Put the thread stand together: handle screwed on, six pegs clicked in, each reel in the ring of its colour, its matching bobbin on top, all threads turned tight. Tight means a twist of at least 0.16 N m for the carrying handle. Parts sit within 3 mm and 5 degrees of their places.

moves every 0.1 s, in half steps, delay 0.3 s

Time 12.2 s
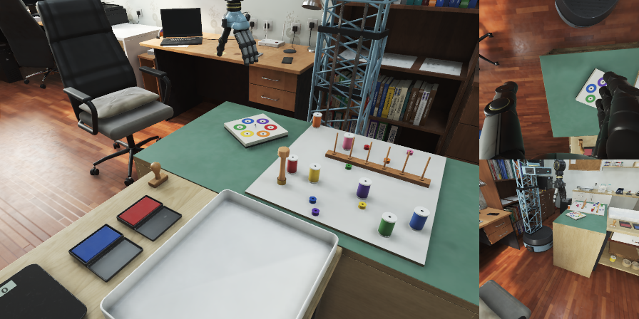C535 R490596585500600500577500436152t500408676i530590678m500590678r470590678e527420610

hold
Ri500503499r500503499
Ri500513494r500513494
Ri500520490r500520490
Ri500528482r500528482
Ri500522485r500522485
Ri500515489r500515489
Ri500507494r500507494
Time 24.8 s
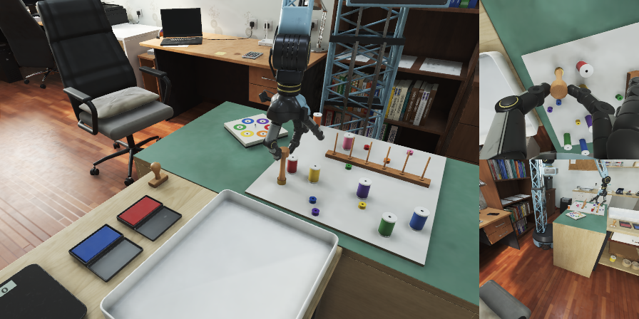C535 R530624437500600500577500564027t500473675i530621660m500524678r470621660e553468511

Ri500492505r500492505
Ri500492505r500492505
Ri500492505r500492505
Ri500492505r500492505
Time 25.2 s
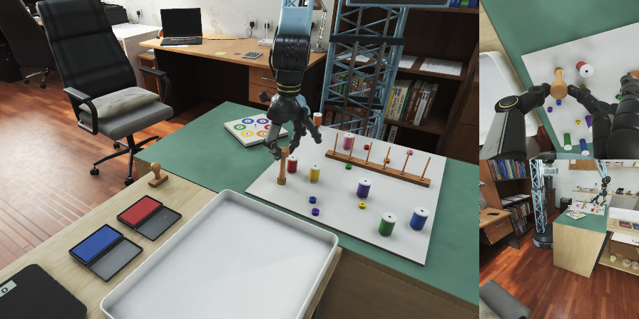C535 R530624437500600500577500564027t500473675i530612667m500523678r470612667e553468511

R500496502i500492505r500492505
R500484502
R498468510
R490458543
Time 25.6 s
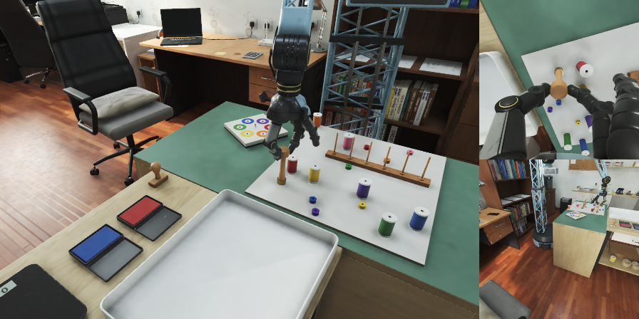C535 R530624437500600500577500564027t500473675i530602673m500523678r470602673e553468511

R482458582i500501499r500500499
R476468614
R472480625
R472486627i500498500r500497501
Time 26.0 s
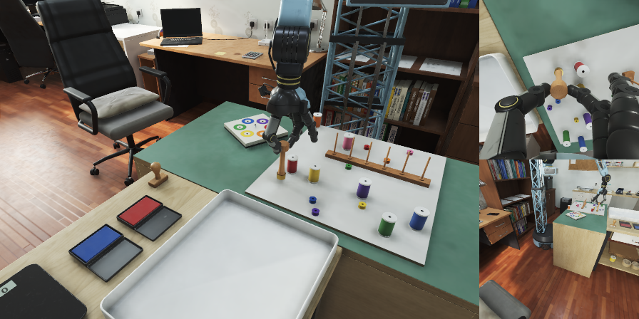C535 R529619441500600500577500564027t500473675i530598676m500523678r470598676e552462514

R474486627
R474486627i500496501
R472486627
R472488627e480464568
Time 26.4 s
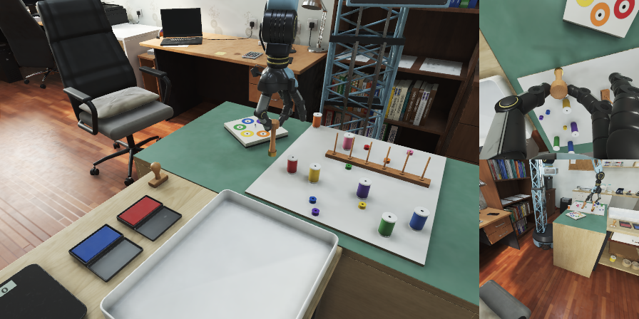C535 R523614466500600499577501564027t500473675i530598675m500523678r470598675e547449528

R474490627
R475492621
R476496616
R479502596e474492569
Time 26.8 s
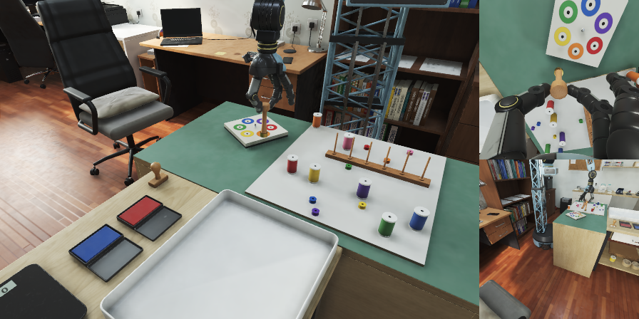C535 R517611493500600499577501564027t500473675i530595676m500523678r470595676e542440543

R483508574e474502556
R490514543e483510529
R497518516
R502512502
